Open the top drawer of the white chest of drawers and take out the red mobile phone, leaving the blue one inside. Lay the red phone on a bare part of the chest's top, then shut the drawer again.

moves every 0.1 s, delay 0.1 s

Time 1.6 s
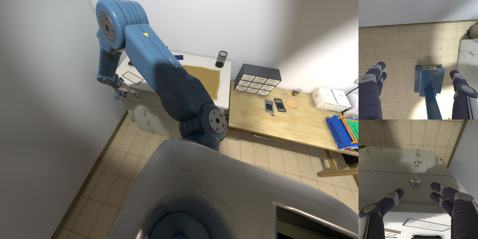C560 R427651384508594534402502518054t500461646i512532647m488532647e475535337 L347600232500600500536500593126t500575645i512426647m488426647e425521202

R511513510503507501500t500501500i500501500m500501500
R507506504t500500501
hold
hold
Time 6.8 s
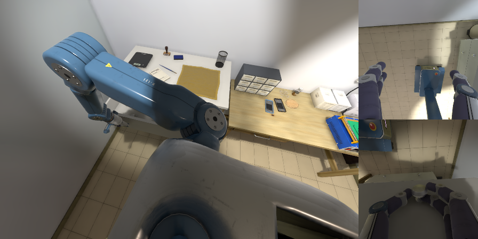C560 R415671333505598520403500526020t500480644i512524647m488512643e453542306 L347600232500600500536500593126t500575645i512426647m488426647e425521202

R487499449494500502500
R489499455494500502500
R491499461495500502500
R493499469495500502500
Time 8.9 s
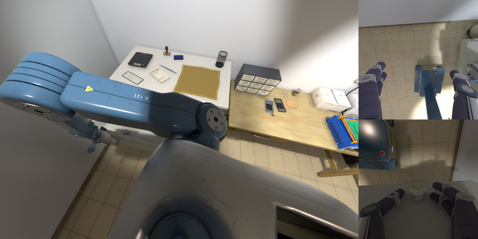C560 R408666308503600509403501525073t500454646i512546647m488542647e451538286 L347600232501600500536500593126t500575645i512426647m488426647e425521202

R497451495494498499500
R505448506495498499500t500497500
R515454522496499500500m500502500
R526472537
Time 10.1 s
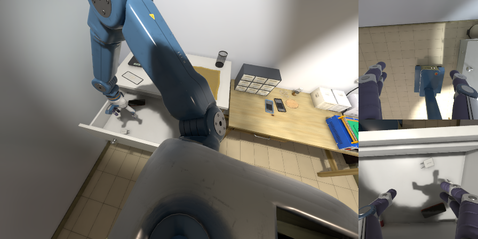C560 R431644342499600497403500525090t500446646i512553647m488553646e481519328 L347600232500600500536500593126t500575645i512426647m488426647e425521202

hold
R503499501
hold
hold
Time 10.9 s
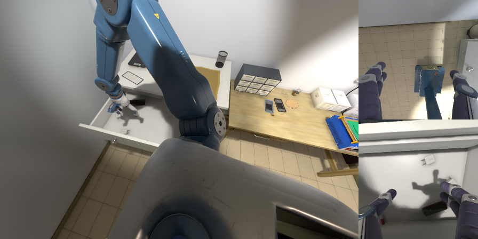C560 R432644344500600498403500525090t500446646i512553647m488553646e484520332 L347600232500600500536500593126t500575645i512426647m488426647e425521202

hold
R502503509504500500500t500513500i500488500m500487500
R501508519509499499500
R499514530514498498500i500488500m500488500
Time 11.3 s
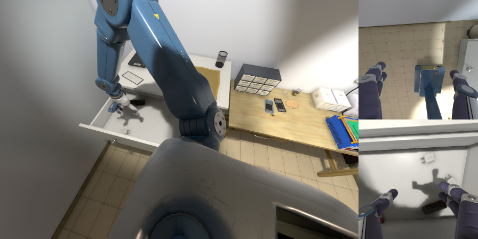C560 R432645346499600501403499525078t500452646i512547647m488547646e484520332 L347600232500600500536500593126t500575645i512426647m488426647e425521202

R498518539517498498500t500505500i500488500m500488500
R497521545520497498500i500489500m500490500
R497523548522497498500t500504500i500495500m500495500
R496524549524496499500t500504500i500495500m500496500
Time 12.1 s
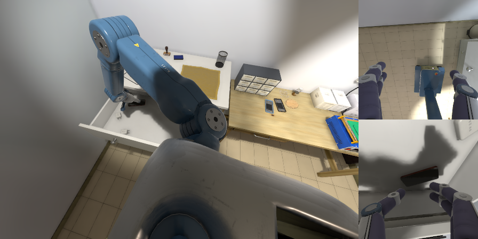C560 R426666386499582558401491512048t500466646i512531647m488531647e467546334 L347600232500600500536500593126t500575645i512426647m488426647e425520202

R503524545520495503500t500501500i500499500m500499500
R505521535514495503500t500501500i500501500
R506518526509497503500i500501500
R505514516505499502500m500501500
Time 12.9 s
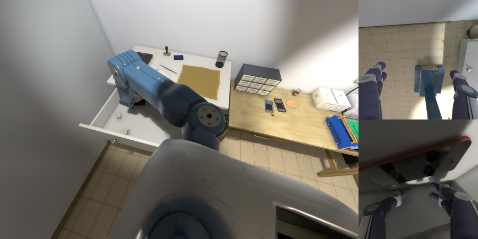C560 R426678405492567574401485503045t500468645i512530646m488531646e465566338 L347600232500600500536500593126t500575645i512426647m488426647e425520202

R505498499500500500500
hold
R505500500
R504502500
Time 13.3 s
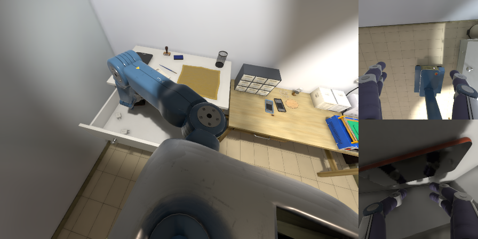C560 R426679405492567574401485503045t500468645i512530646m488531646e465567338 L347600232500600500536500593126t500575645i512426647m488426647e425521202

R504504499500499500500
R504504498
R504504499
R504504499
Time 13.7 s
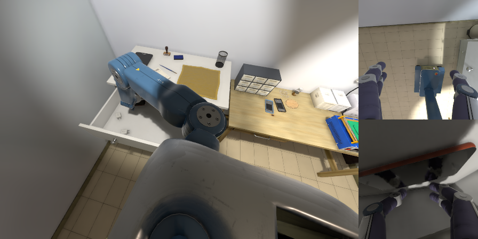C560 R426681405491567574401485502045t500468645i512530646m488531646e465569337 L347600232500600500536500593126t500575645i512426647m488426647e425521202

R504503498
R505498499
hold
hold
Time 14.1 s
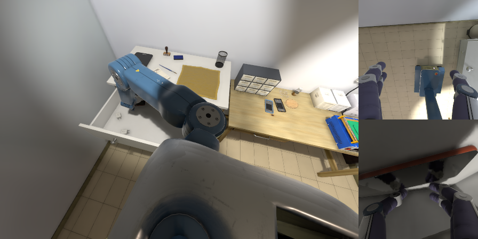C560 R426681405491567574401485502045t500469645i512530646m488531646e464569337 L347600232500600500536500593126t500575645i512426647m488426647e425521202

hold
hold
hold
R505497494497501499500
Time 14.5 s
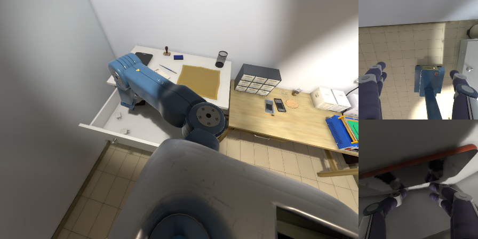C560 R426681405491567574401485502045t500468645i512530646m488531646e465569338 L347600232500600500536500593126t500575645i512426647m488426647e425521202

R506496487494501499500
R507496481491502499500
R509497477489502499500
R510497473486503499500
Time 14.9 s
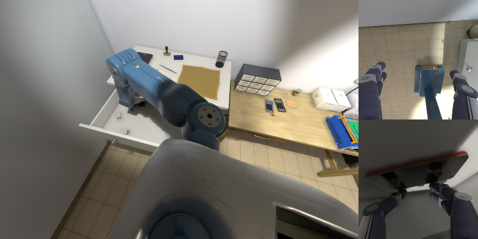C560 R427680398493575566401487505045t500468645i512530646m488531646e465563337 L347600232501600500536500593126t500575645i512426647m488426647e425521202

R511497471484503498500
R511498471484503498500
R511498473485502499500
R510498478488502499500
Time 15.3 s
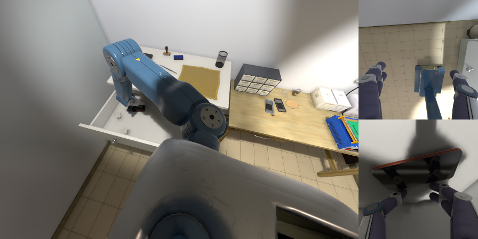C560 R429680386497588548401490511045t500468645i512530646m488531646e467556338 L347600232501600500536500593126t500575645i512426647m488426647e425521202

R509498483491502499500
R508499489
hold
R506499498500500500500
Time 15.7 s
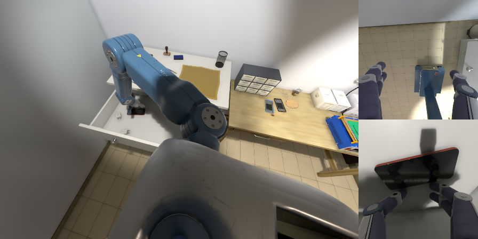C560 R430680382498591540401492514045t500468645i512530646m488531646e468554338 L347600232500600500536500593126t500575645i512426647m488426647e425521202

hold
hold
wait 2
R506499497
hold
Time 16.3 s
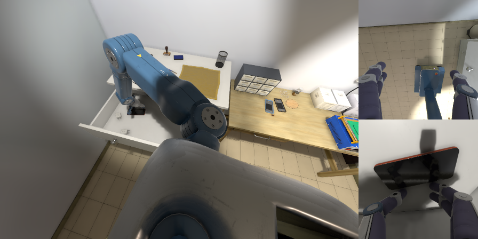C560 R430680382498592540401492514045t500468645i512530646m488531646e468554339 L347600232500600500536500593126t500575645i512426647m488426647e425521202

hold
R505498498
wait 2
R505488498500501500500
R505479498500504501500
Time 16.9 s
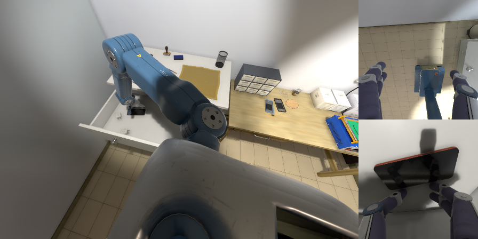C560 R430680381498592540401492514045t500468645i512530646m488531646e468553338 L347600232500600500536500593126t500575645i512426647m488426647e425521202

R505476497498514503500
R506482495496523505500t500494500i500506500m500506500
R505487493495530507500t500483500i500517500m500517500
R504490493494533508500
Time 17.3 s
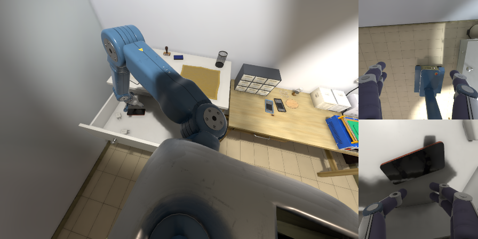C560 R430672380502593536408488536051t500465646i512533646m488533646e470547339 L347600232500600500536500593126t500575645i512426647m488426647e425521202

R504493493493533508500
R503494493492534508500
R502496492491534507500i500502500
R502498492491533507500
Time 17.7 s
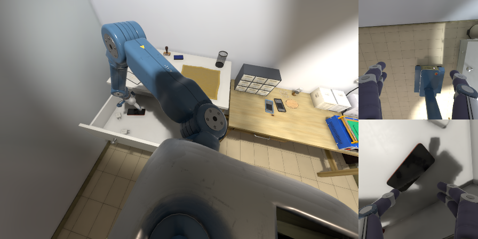C560 R430670377505597524436485576078t500452645i512547646m488547646e472546339 L347600232500600500536500593126t500575645i512426647m488426647e425521202

R501500492490534507500
R501503492490533507500
R500510492491530507500
R501516493493525506500
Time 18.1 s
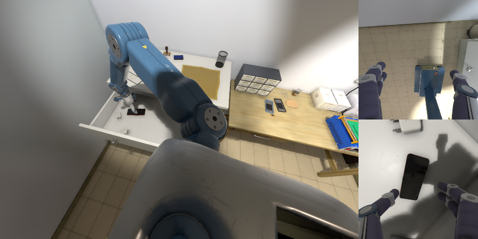C560 R429671373503600508479493598078t500452645i512547646m488547646e473549342 L347600232500600500536500593126t500575645i512426647m488426647e425521202

R502520496496516503500
R503520499498507501500
R503515499500502500500
R503510500
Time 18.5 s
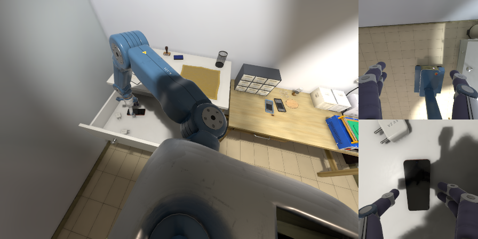C560 R428679372500600502499498600079t500452645i512547646m488547646e472554342 L347600232500600500536500593126t500575645i512426647m488426647e425520202

R503504500
hold
hold
hold
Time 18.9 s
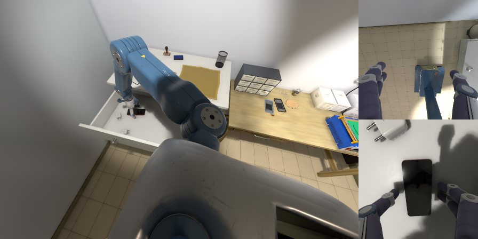C560 R428682372500600501499499600079t500452645i512547646m488547646e470557342 L347600232500600500536500593126t500575645i512426647m488426647e425521202

Rt500512500i500488500m500488500
hold
Rt500512500i500488500m500488500
Rt500512500i500488500m500488500
Rt500512500i500488500m500488500
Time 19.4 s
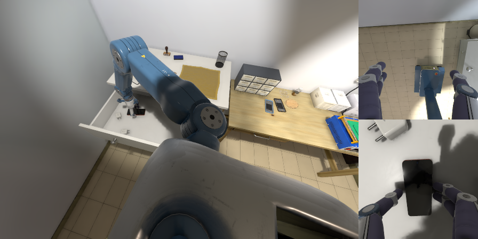C560 R428682372500600501499499600058t500461645i512536647m488536646e470557342 L347600232500600500536500593126t500575645i512426647m488426647e425521202

Rt500501500i500496500m500496500
R504500501501500500500t500511498i500494499m500494499
Rt500522494i500487496m500487496
Rt500530491i500480494m500481494
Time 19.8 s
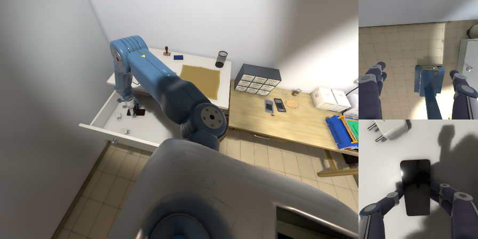C560 R428682372499600501499499600053t500462646i512532647m488532647e471557342 L347600232500600500536500593126t500575645i512426647m488426647e425521202

Rm500480495
R503500500t500529491i500478494m500478494
hold
Rt500528492
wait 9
R504496500
R503491500
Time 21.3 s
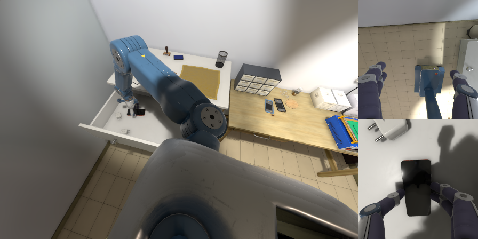C560 R428682372499600502499498600050t500464645i512532646m488532646e471556342 L347600232500600500536500593126t500575645i512426647m488426647e425521202

R503483500
R504477498500501499500i500482495m500482495
R505464496500502499500t500524492
R508454493500503499500t500525492i500482495m500482495
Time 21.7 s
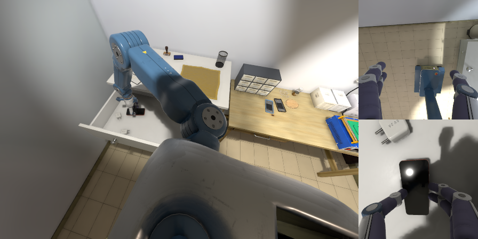C560 R428677371500600501499499600042t500469644i512528646m488528646e473552342 L347600232501600500536500593126t500575645i512426647m488426647e425520202

R512446494500505499500
R518440497500507498500
R525441506500508498500
R531445515500508498500
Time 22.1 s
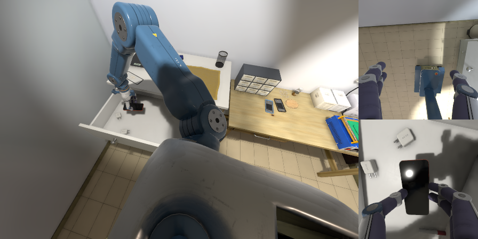C560 R431656369500600501505499600041t500469644i512528646m488528646e483536344 L347600232501600500536500593126t500575645i512426647m488426647e425521202

R538453526499509499500
R544461534499510499500
R548474539500510499500
R549485542500509499500
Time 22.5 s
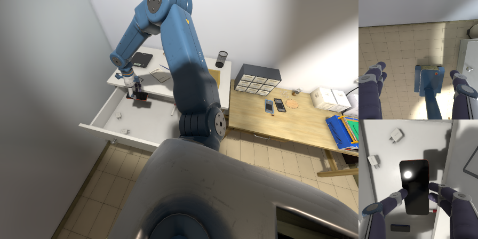C560 R445636380500600500518500598041t500469645i512528646m488528646e514531354 L347600232501600500536500593126t500575645i512426647m488426647e425521202

R544498538501508499500
R538505532501507499500
R527510521
R518511513501502498500
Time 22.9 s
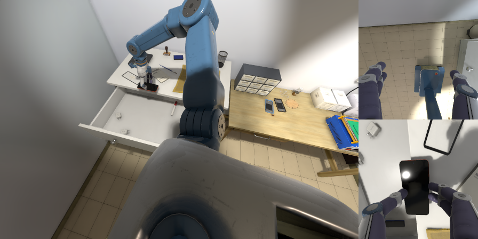C560 R459637394500600500528500596041t500469645i512528646m488528646e527541359 L347600232501600500536500593126t500575645i512426647m488426647e425521202

R512507505
hold
hold
hold
